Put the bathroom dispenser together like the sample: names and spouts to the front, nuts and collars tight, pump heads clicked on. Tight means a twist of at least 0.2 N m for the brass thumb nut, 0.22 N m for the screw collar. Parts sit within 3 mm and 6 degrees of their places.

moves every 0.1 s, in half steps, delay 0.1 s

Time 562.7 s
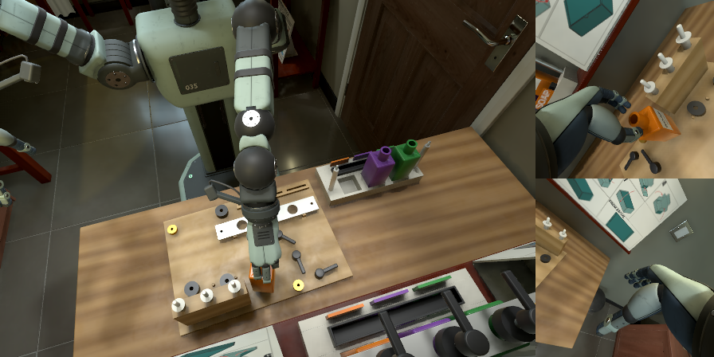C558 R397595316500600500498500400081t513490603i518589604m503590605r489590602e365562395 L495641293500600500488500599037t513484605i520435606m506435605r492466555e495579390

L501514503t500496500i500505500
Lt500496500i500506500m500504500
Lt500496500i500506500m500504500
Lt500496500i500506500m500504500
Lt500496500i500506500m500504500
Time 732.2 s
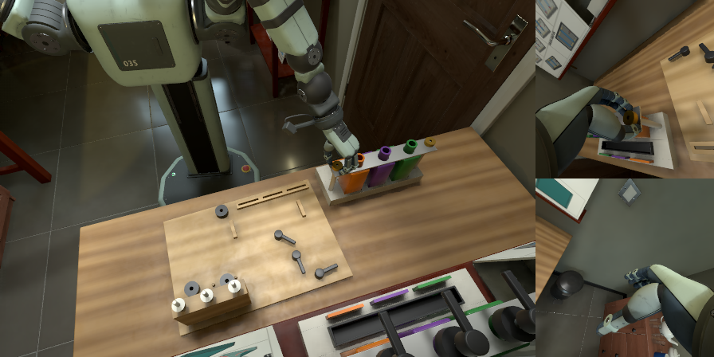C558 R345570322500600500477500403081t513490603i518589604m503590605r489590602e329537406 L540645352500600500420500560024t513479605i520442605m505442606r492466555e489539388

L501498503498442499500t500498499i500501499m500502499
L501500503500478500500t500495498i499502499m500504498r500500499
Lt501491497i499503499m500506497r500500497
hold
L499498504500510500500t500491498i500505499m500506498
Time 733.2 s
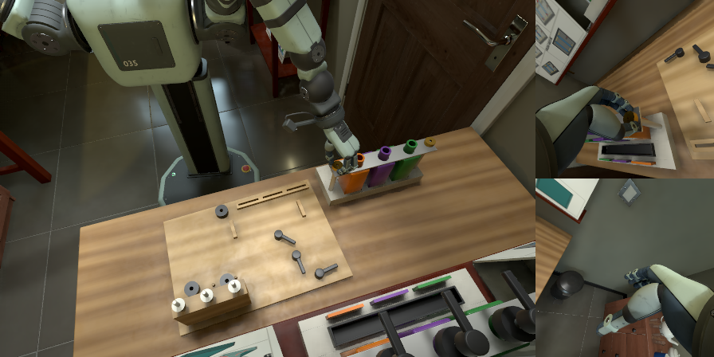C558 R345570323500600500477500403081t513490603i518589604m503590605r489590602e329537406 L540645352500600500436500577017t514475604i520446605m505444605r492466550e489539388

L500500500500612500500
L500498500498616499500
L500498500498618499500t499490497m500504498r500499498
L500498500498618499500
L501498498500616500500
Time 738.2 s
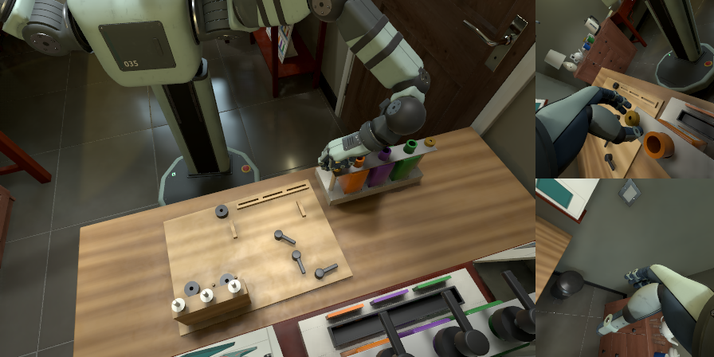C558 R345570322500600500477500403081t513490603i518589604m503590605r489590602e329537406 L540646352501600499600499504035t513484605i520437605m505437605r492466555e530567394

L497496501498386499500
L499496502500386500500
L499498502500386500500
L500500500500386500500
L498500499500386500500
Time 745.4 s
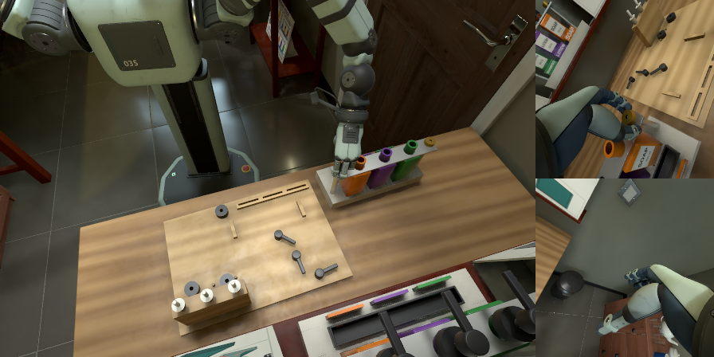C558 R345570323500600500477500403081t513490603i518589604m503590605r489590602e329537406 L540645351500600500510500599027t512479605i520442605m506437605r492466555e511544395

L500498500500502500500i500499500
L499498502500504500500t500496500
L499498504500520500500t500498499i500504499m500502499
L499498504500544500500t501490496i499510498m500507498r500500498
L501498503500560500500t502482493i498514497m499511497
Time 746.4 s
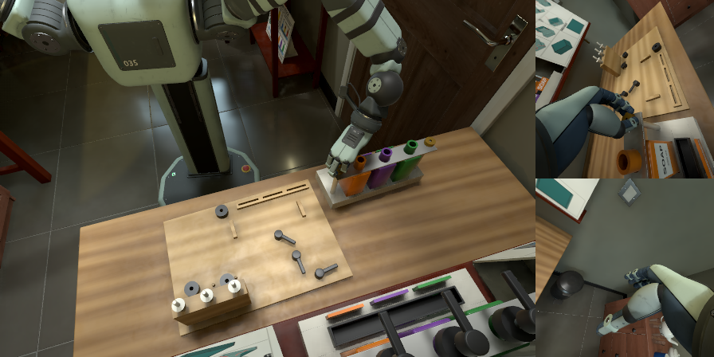C558 R345570323500600500477500403081t513490603i518589604m503590605r489590602e329537406 L540645351501600500570500572009t517468603i520451604m505442604r492466552e521553394

Lt495484493i499507498m500512496r500500498
Lt498484493i498507498m500511497r500500498
Lt498485494m500510497r500499498
L501498498500494500500t497488496i499504499m501508498r500500499
L501498498500488500500t496500499i500496500m501503499r500500503
L501498498500480500500t495512501i501488501m501497500r500500506
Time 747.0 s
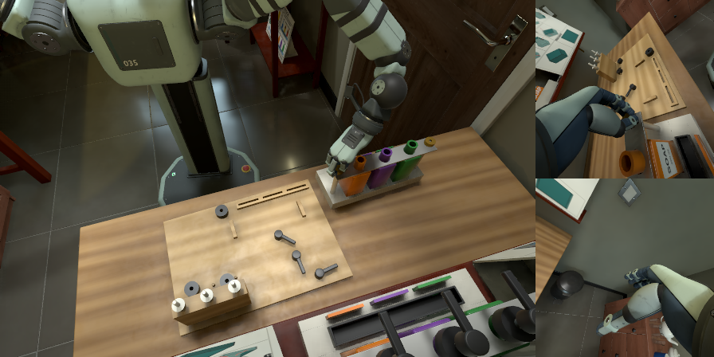C558 R345570323500600500477500403081t513490603i518589604m503590605r489590602e329537406 L540645351500600500572500569007t518467603i520453604m504443605r492466548e522554394

L501498498500476500500t495515501i500487501m501496500r500500506
L503498499500462500500t494515501i500486501m501496500r500500504
L500498500500444500500t496507501i500496500m500499500
L499498504500450500500t499495500i500504500m500504500
Lt501494500i500507500m500506500
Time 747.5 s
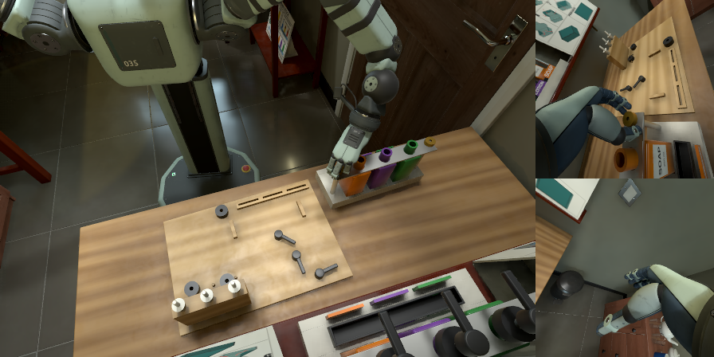C558 R345570322500600500477500403081t513490603i518589604m503590605r489590602e329537406 L541645351500600500545500589032t512483604i520439605m505439605r492466555e517549395

L497498501t501494500i500504500m500499500
L500500500501502498500t500496500i500504500m500499500
L499500502501504498500i500504500
L499498504498504499500t500497500
L499498504498514499500t501497499i500502499m500503499
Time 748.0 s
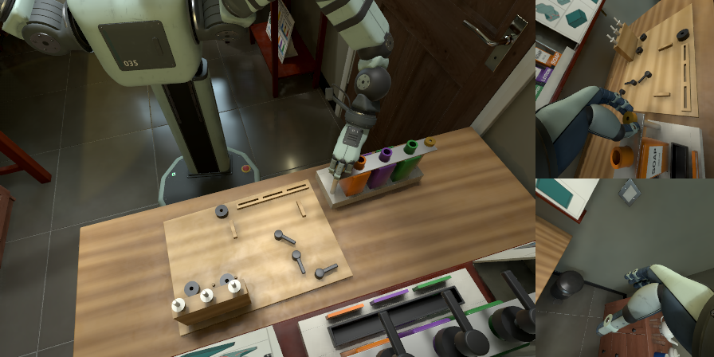C558 R345570322500600500477500403081t513490603i518589604m503590605r489590602e329537406 L540645351501600500542499591021t512476604i520446605m506439605r492466555e517548395

L499498502500528500500t501491497i499504498m500506498r500500498
L499498502500538500500
L499498502499542502500t501490497i499504499m500505499r500500497
L499498502499532502500t500487496i499505498m499506498
L499498502500514500500i499506498r500500498
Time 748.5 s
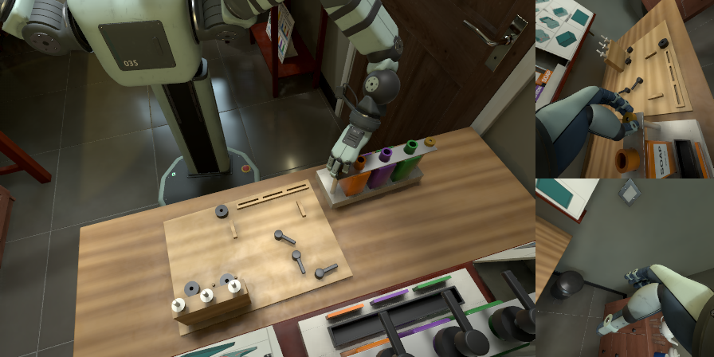C558 R345570322500600500477500403081t513490603i518589604m503590605r489590602e329537406 L541645351500600500565500576016t514473603i520447605m505442605r492466553e521553395

Lt499486495i499507498m500507498r500500498
Lr500500498
Lt498487495r500500498
Lr500500498
hold
Lt498485495i499508498m500507498r500499498
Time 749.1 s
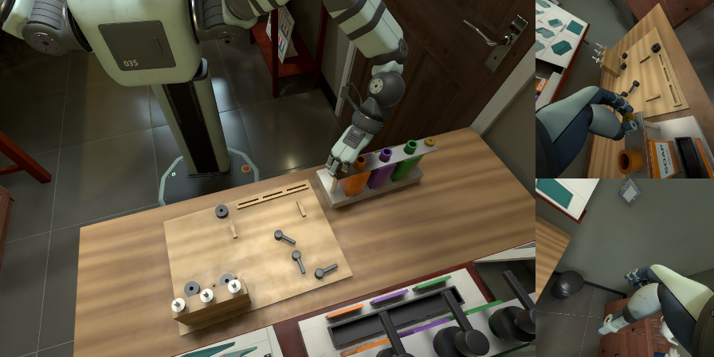C558 R345570323500600500477500403081t513490603i518589604m503590605r489590602e329537406 L541645351500600500567500574015t514473603i519447604m505442605r492466549e521553394

Lt498483494i499509498m500508498
Lt498481493i499510497m500509497
Lt499479491m500510496r500499499
Lt499478491i498511496m500511496
Lt499485495i499508498m500508498
L499498502500492500500t499496499i500502500m500502500
L499498502500484500500t500501500i500499500m500499500r500501501
L499498502500480500500
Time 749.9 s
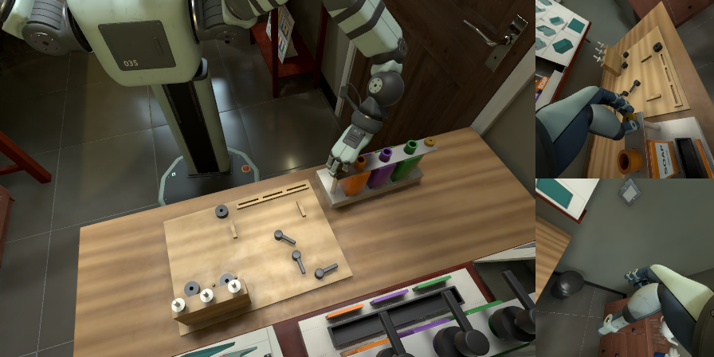C558 R345570322500600500477500403081t513490603i518589604m503590605r489590602e329537406 L540645351500600500563500578017t514474604i520447605m505442605r492464547e521552395

L499498502500472500500i500499500m500499500
L500498500500454500500t500500499i500499500m500499500e472478494
L500498500501444498500t499498500i500501500m500502500r500501508
L499498502501462498500t500491498i499505499m500506498r500501506
Lt501484495i498509497m499509497r500500502
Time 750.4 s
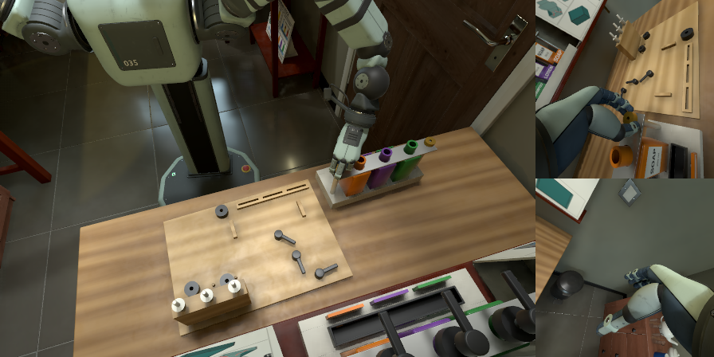C558 R345570323500600500477500403081t513490603i518589604m503590605r489590602e329537406 L540645351500600500533500594018t514474604i520447605m506440605r492466553e515547394

L501500503500500500500t501484495m499510497r500500498
L503500503500504500500t501484494i499508497m499510496
L504498501500504500500t501482493i499509497m500511496r500500498
L504498501500510500500t501480492i498510496m500512495r500500498
L501498503498528499500m500513495r500500498
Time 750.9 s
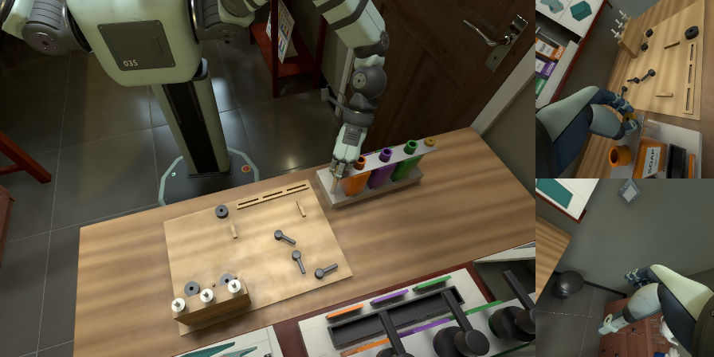C558 R345570323500600500477500403081t513490603i518589604m503590605r489590602e329537406 L540645351500600501536499593014t514472603i520449605m506441605r492466550e515548394

L501498503498548499500t501479491i498511496r500500498
L501498503500558500500t500480492r500499498
L501498503500556500500
L501498503500534500500
Lt496483493i498510497m499510497r500499499
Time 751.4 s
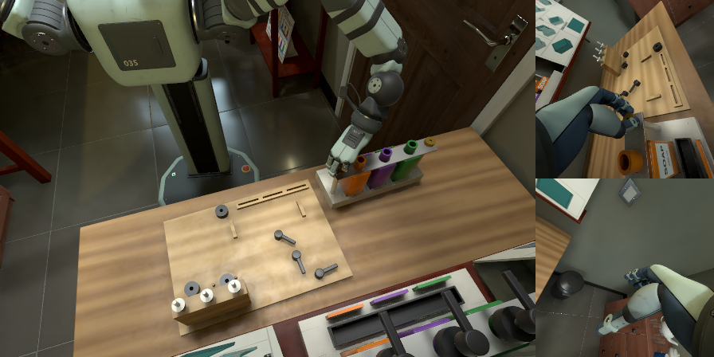C558 R345570322500600500477500403081t513490603i518589604m503590605r489590602e329537406 L540645351501600500569500572011t519470603i520449604m505444604r492465548e521554393

Lt494485494i498509497m500509497
Lt493486494i499509497m500508497
Lt495491497i500506498m500506498
L501498503500496500500t499497499i500502499m500502499
L501498503500490500500t501500500i499500500m499500500
L501498503500486500500i499499500m500499500
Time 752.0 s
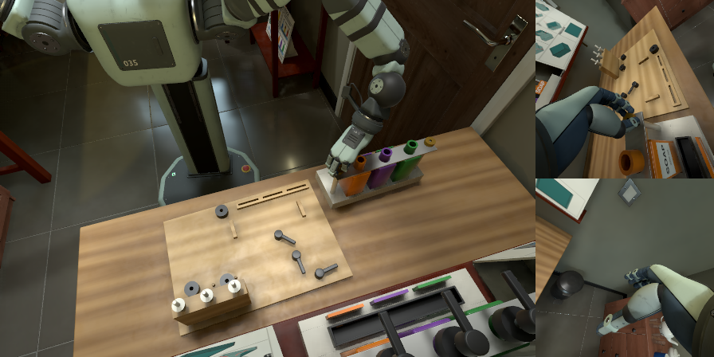C558 R345570322500600500477500403081t513490603i518589604m503590605r489590602e329537406 L540645351501600500568500573013t518471604i520448605m504442605r492464547e521553394

L499498502500486500500t500501500
L499500502500488500500i500499500
L499500502500492500500t499503500i500497500m500498500
L499498502500496500500t497510500i500491500m500493500r500501503
Lt496511501i500490500m501490500r500502505
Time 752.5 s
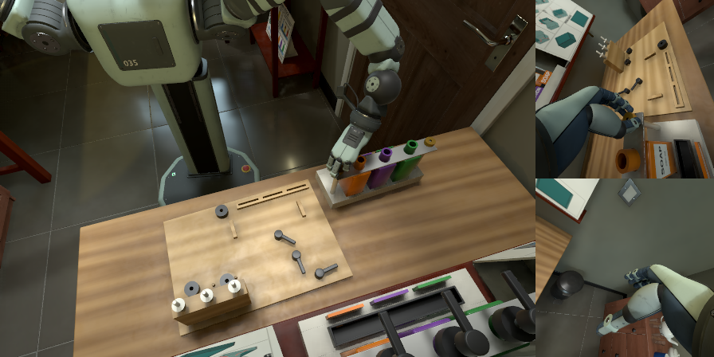C558 R345570322500600500477500403081t513490603i518589604m503590605r489590602e329537406 L540645351500600500560500580018t519473604i520445605m504440605r492464547e520552394

L499498502t496509501i500493500m501494500r500502505
Lt497505500i500498500m501499500r500501505
Lt498502500m500503500
Lt498501500m500504500r500500503
L500500500498492499500t499500500i500501500m500501500
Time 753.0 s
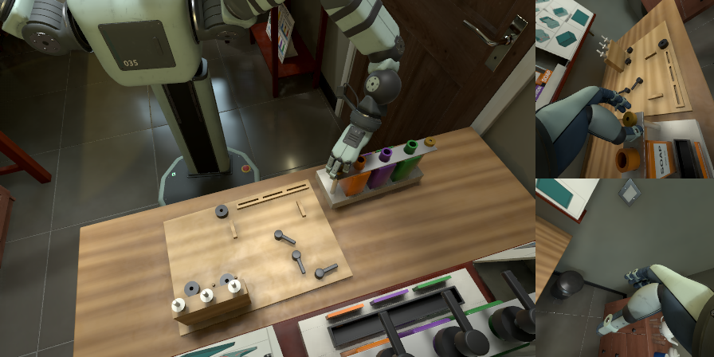C558 R345570322500600500477500403081t513490603i518589604m503590605r489590602e329537406 L541645351500600500560500580035t514484604i520437605m505435605r492467554e520552394

L500500496498466499500t499499500m500503500
L501500492498440499500t500496500i500501500m500501500
L500500496500428500500t500499500
L498498499500434500500t500498500m500501500
L497498501501460498500t500501500
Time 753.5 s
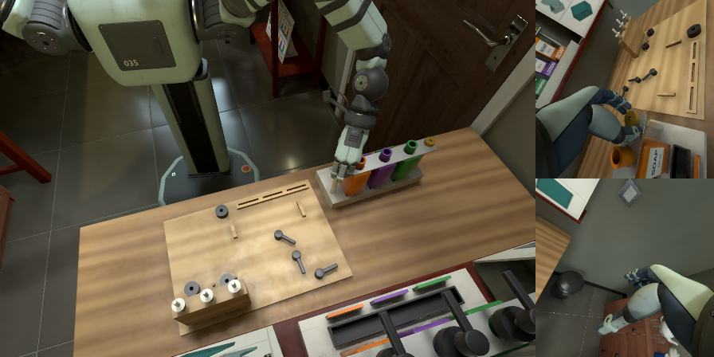C558 R345570323500600500477500403081t513490603i518589604m503590605r489590602e329537406 L541646350500600500522500598032t513482604i520438605m505437605r492467556e513546394

L499498502
hold
hold
hold
hold
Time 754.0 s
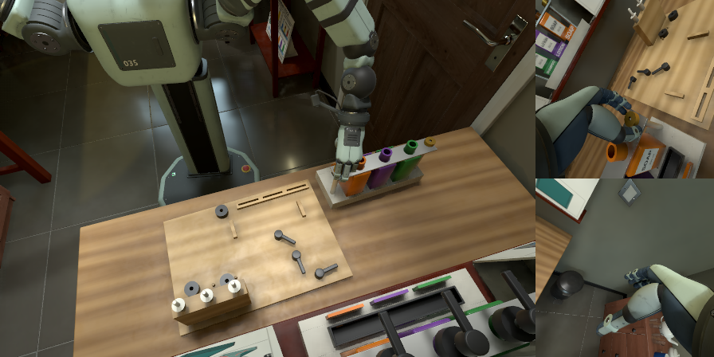C558 R345570322500600500477500403081t513490603i518589604m503590605r489590602e329537406 L541646350501600500511500599032t513483604i520438605m505438605r492467556e511545394

Lt500499500i500501500m500502500
Lt500496500i500505500m500505500
Li500508500m500506500
L499498502500502500500t500496500i500504500
L499498502500504500500t500496500i500504500m500505500
L499498502500508500500t499500500i500499500m501500500
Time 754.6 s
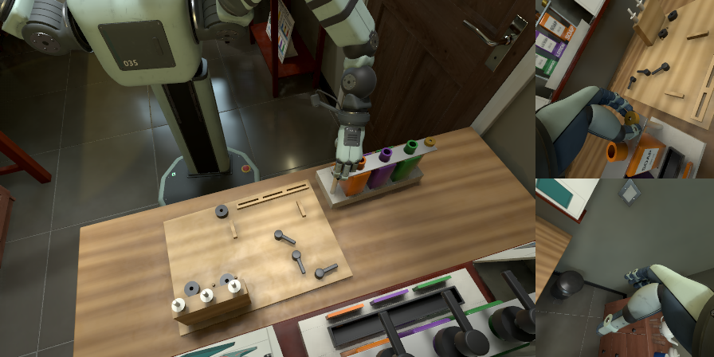C558 R345570323500600500477500403081t513490603i518589604m503590605r489590602e329537406 L541645350501600500512500599022t513479604i520444605m505444605r492467556e511545394

L499498502500528500500t500494498i500503499m500502499r500500499
L500498500500550500500t501486496i499506498m500505497r500500498
L502500501497562501500r500500497
L500498500497566501500t500485496i499506498m500506498
L499498502500566500500t499483495i499508498r500500498
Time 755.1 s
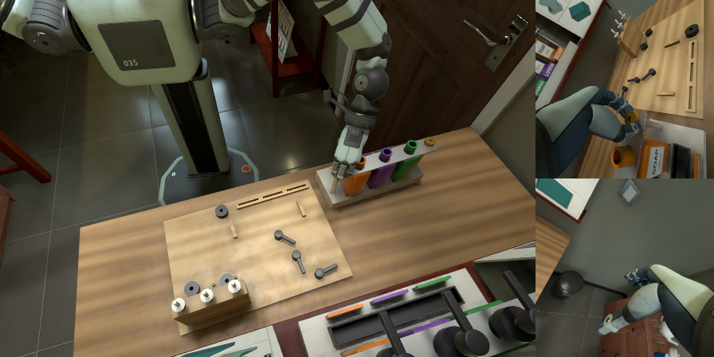C558 R345570323500600500477500403081t513490603i518589604m503590605r489590602e329537406 L541646350501600500541500591019t515477604i519446605m505446604r492467554e517549394

L497498501500560500500t497484495r500500498
L497498503500538500500t496482494i499511497m500506498r500500498
L497498503500516500500t495480492i499512496m500507497r500500498
Lt495479492i499513496r500500498
Lr500500498
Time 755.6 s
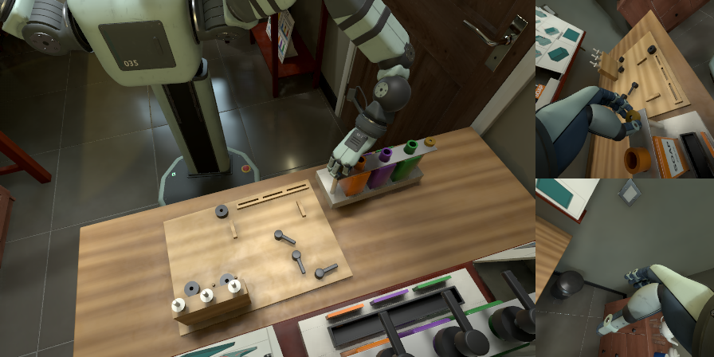C558 R345570322500600500477500403081t513490603i518589604m503590605r489590602e329537406 L542645349501600499574500567017t517476604i520445605m505447604r492467550e523556394

Lt496485495i499510497m500505498
L497498503500492500500t498495498i499503499m500502499r500500501
L497498503500484500500t500501500i500499500m500499500
L497498503500480500500
L497498503500474500500i500499500m500499500
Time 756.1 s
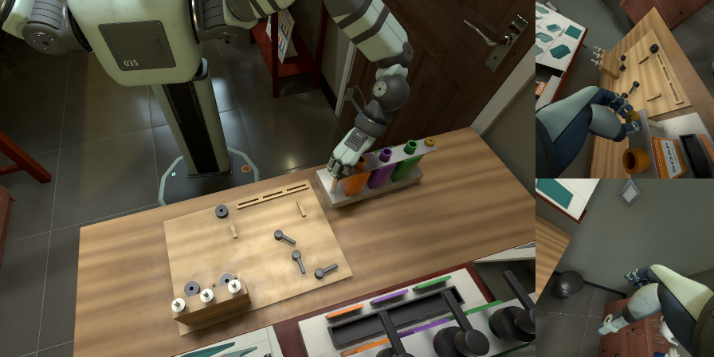C558 R345570322500600500477500403081t513490603i518589604m503590605r489590602e329537406 L541645349501600499569500573020t517478604i520444605m505447604r492467550e522554394

L499498502500456500500t500500499i500499500m500499500
L499498502500444500500t496500500i500501500m501498501r500500505
L497498503501460498500t496501500i500504500
Lt497502501
L500498500500500500500t499497500i500501500m500501500
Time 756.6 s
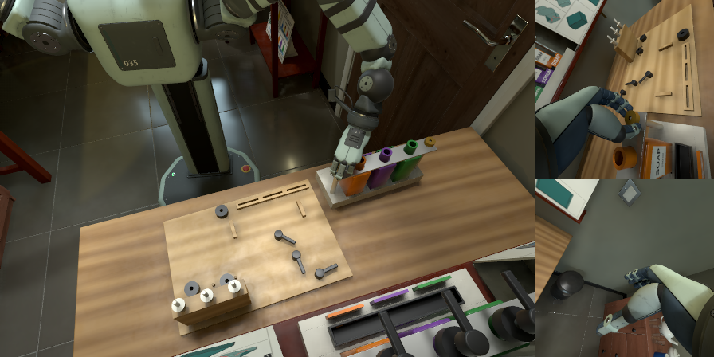C558 R345570323500600500477500403081t513490603i518589604m503590605r489590602e329537406 L541645350501600500541500591022t513479604i520445605m505444605r492467554e517549394

Lt501486497i499504498m499506498r500499499
L499500502500504500500t501481495i499507498m499508497r500500497
L499498502498508499500i499507498
L497498501498520499500t501483495i499510497m500508497r500500498
L497498501500532500500r500500498
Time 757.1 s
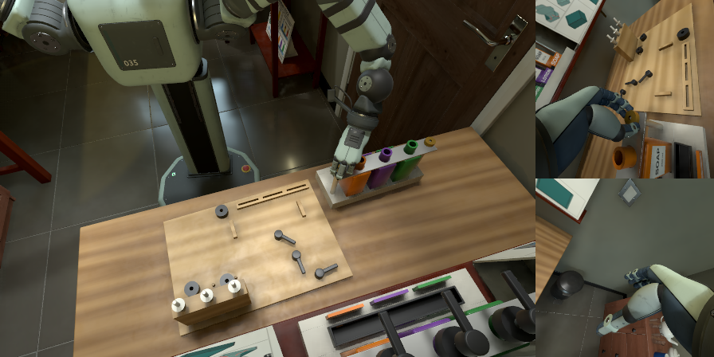C558 R345570323500600500477500403081t513490603i518589604m503590605r489590602e329537406 L541646350501600499545500589018t513476604i520446605m505447604r492466552e518550394

L497498501500540500500m500508497r500500498
L497498501500538500500t500480493i498511497m500508497r500500498
L497498503500526500500t499477492i498513496m500509497r500500498
Lt498476491r500500498
Lt497477491r500499498
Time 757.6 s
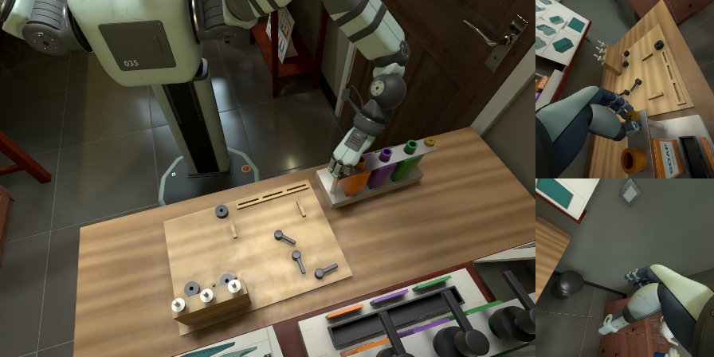C558 R345570322500600500477500403081t513490603i518589604m503590605r489590602e329537406 L542646349501600499568500574016t517476604i520445605m505449604r492466549e522554394

Lt496478492m500507497
Lt496484495i499510497m500505498
L497498503500494500500t499495499i500503499m500502499r500501500
L497498503500488500500t500501500i500499500m501500500r500501501
L497498503500486500500m500499500
L497498503500486500500i500499500m500499500
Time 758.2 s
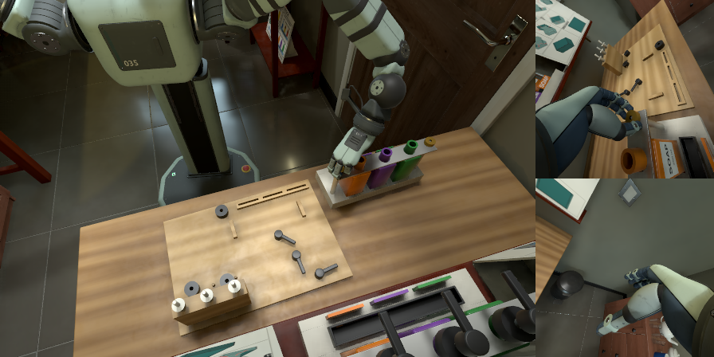C558 R345570323500600500477500403081t513490603i518589604m503590605r489590602e329537406 L541645349501600499564500577019t517478605i520444605m505448605r492466548e521553394

L499498504500488500500t500500499i500499500m500499500
L499498504500490500500t500502500i500497500m500497500
L497498501500494500500t499506500i500494500m500491500r500500502
L497498501t498507500i500494500m501488500r500500504
Lt497504500m501492500r500500505
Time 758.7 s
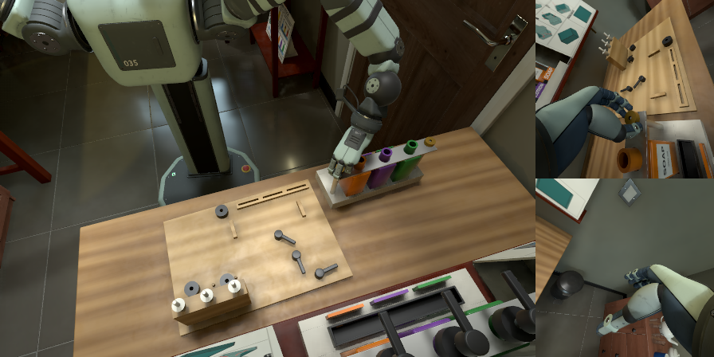C558 R345570323500600500477500403081t513490603i518589604m503590605r489590602e329537406 L541645349500600499557500582029t516482604i520440605m504441605r492466550e520552394

Lm501497500r500500504
L499496502t498500500m500501500
L499482502r500500502
L501464503500498500500t499501500i500499500m500500501
L516448508500488500500m500499500
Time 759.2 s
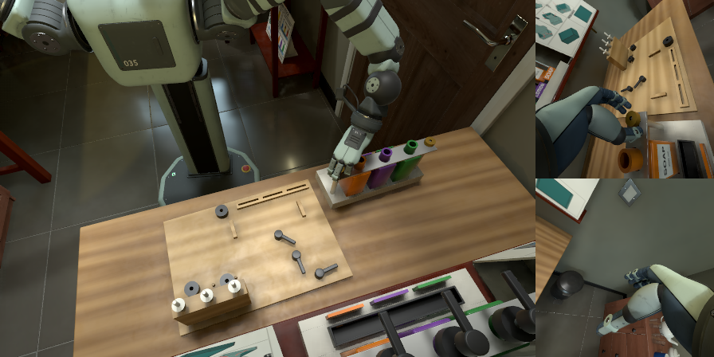C558 R345570322500600500477500403081t513490603i518589604m503590605r489590602e329537406 L541643349500600499557500582035t513485604i520437605m505437605r492466555e519550395

L537446514500474500500
L562464524500458500500
L581484529500444500500
L593496531500438500500
L593498531500438500500
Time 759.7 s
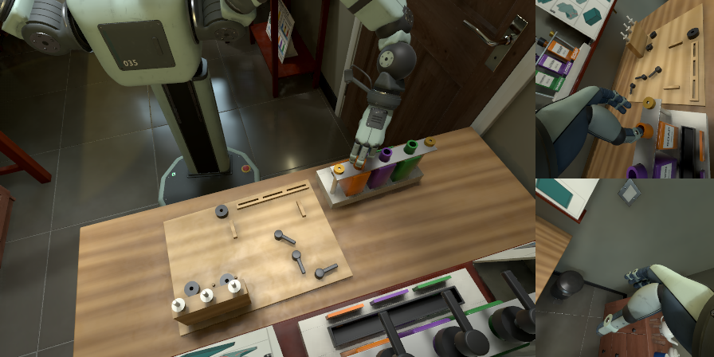C558 R345570323500600500477500403081t513490603i518589604m503590605r489590602e329537406 L556634354500600500526500597037t513485604i520436605m505436605r492466556e521546404

L590498533500438500500
L590496533501438498500
L590496533501438498500
L590496533501438498500
L591496531499436497500
